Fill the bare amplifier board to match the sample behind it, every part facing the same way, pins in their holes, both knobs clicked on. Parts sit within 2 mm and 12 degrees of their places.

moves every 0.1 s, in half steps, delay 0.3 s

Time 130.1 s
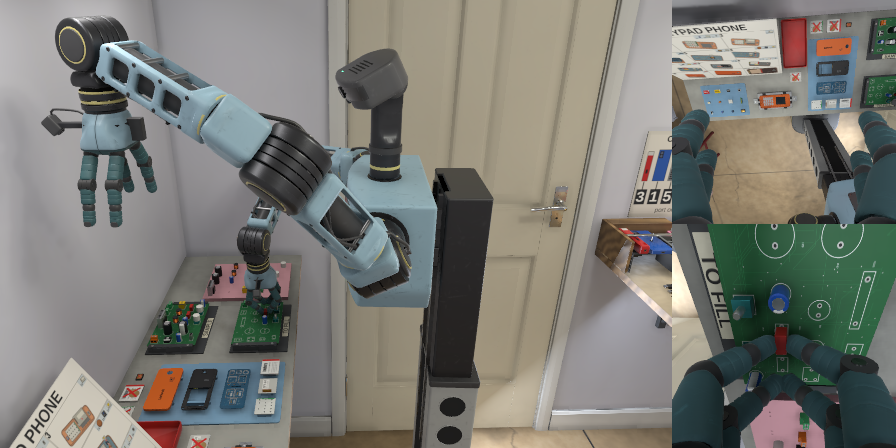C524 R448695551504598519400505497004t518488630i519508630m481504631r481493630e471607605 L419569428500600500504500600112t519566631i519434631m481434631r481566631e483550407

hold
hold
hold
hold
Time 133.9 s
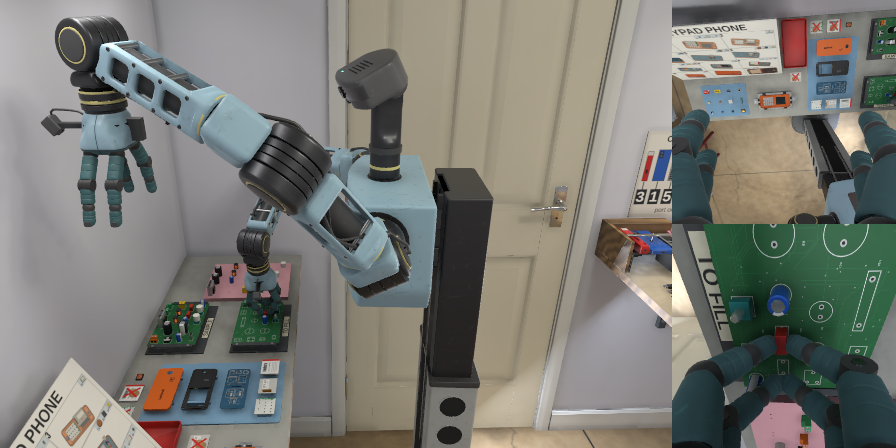C524 R448696551505598520400506498004t518488630i519508630m481504631r481493630e470607604 L419569428500600500504500600112t519566631i519434631m481434631r481566631e483550407

R502486501
R499474508t500499500i500503500m500507500r500496500
R492462520t500502500m500507500r500496500
R478462554499500502500t500502500i500502500r500496500
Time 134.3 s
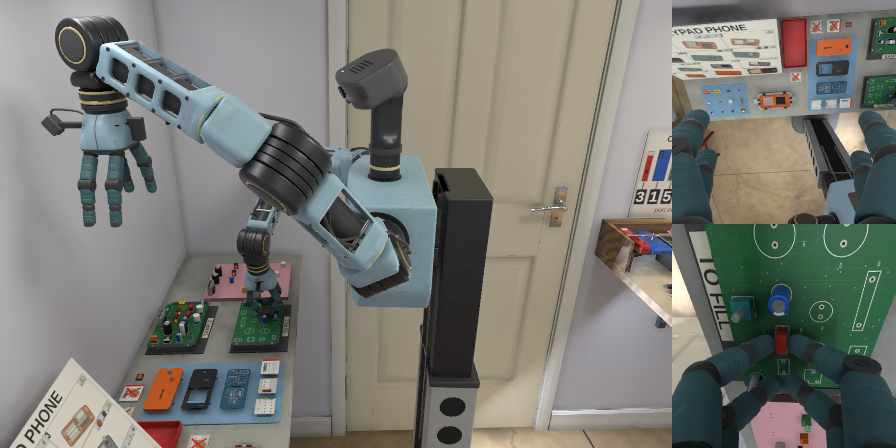C524 R448695551505598520400506498012t518484631i519512631m481508631r481490631e470607604 L419569428500600500504500600112t519566631i519434631m481434631r481566631e483550407

R466470588t500501500
R454482619500500504500
R445490640e568488551
R441496651502500505500e565486546
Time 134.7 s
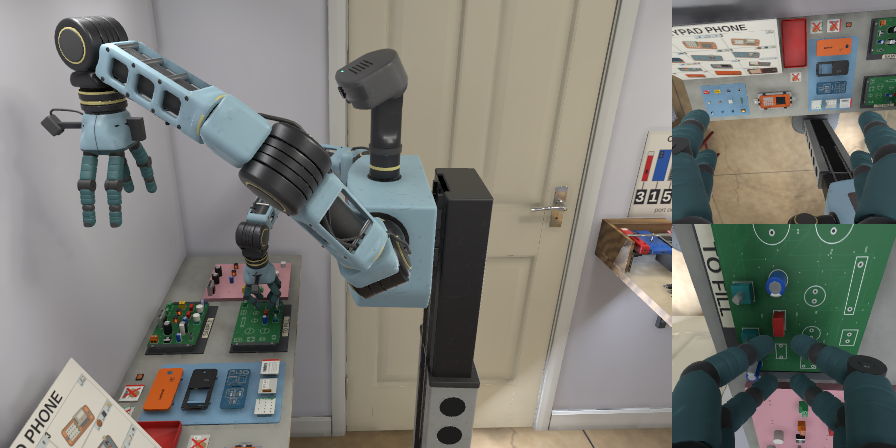C524 R446690558504598520400505498013t518485631i519514631m481514631r481486631e475604609 L419569428500600500504500600112t519566631i519434631m481434631r481566631e483550407

R440498653502498505500
R442500647501498507500
R448502634
R460512603
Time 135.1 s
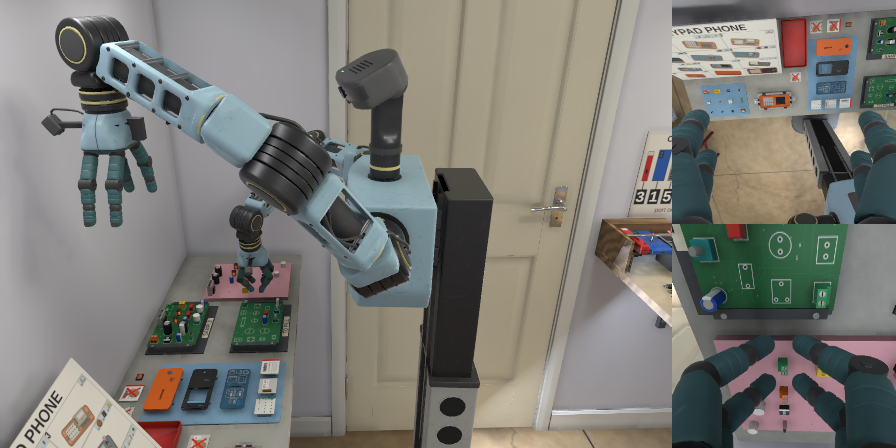C524 R438689577503598519400503498013t518485631i519514631m481515631r481485631e486603617 L419569429500600500504500600112t519566631i519434631m481434631r481566631e483550407

R474524569
R487536538
R493542517
R498536504501500503500
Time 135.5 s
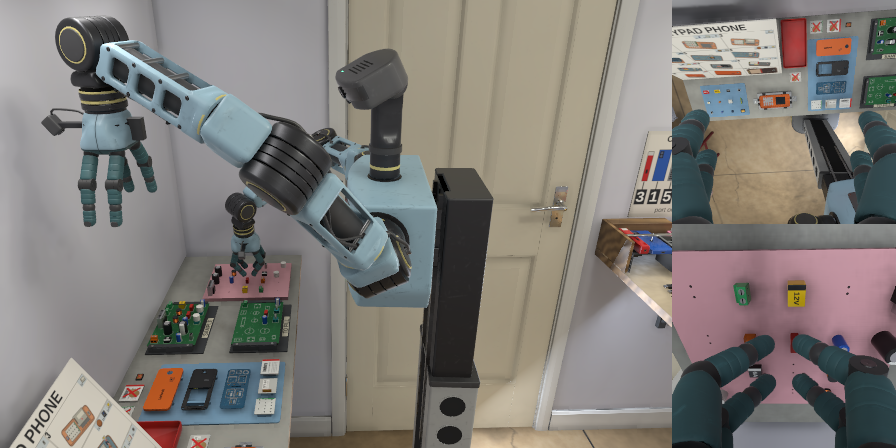C524 R430690596501598519400501497013t518485631i519514631m481515631r481485631e490603619 L419569429500600500504500600112t519566631i519434631m481434631r481566631e483550407

R503526499
hold
hold
hold
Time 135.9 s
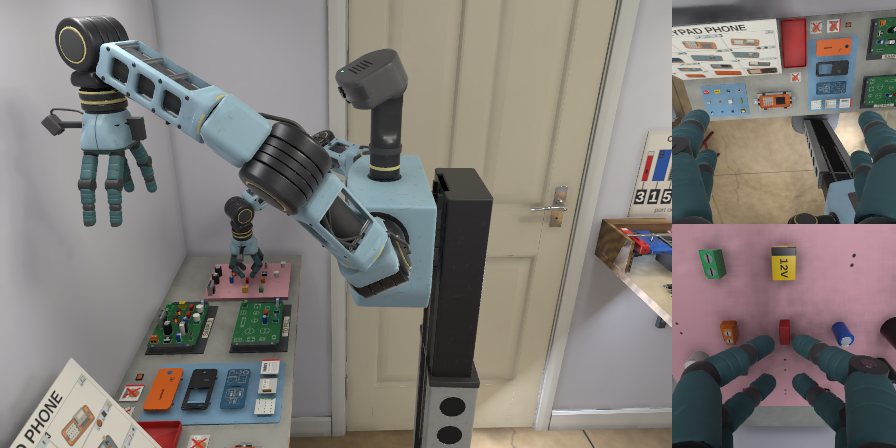C524 R428696599500598520400501497013t518485631i519514631m481515631r481485631e489605618 L419569429500600500504500600112t519566631i519434631m481434631r481566631e483550407

hold
R501500498500498500500t500504500i500496500m500495500r500504500
R499502497
Rt500504500m500495500r500504500
